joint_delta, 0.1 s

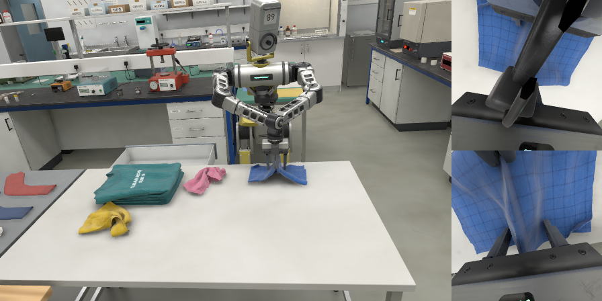R joints 84 -2 -112 71 83 -66 82, 465 58 818, 15 -1 -99, -6 -100 0, 66. L joints 83 6 -95 50 88 -81 -139, 563 51 879, 0 0 -100, 6 100 0, 3. Torso joints 418. Base. Camera 1856 11 1571, -90 -12 -42, -10 99 -8

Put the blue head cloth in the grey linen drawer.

R498499499498498502500500 L500500500500500500500497 B500500500
